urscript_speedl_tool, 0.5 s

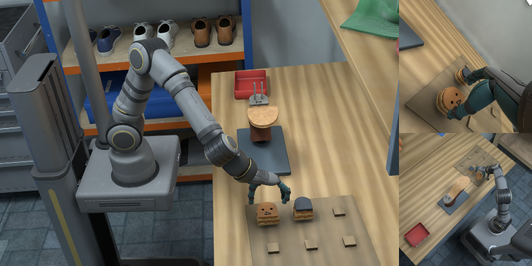R 82 917 951, 1 100 1, 100 -1 2, 71, tips 13 -3 104, 18 81 105, 3 81 105. Base. Camera 1002, -6 58 81, 99 10 0

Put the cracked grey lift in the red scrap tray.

speedl(in_tool([0.108, 0.007, -0.204, 0.01, 0.00, 0.02]), a=5)
rq_move(29)
set_thumb([0.000, 0.000, 0.000])
set_index([0.000, 0.000, 0.000])
set_middle([0.000, 0.000, 0.000])
set_base([0.000, 0.000, 0.000])
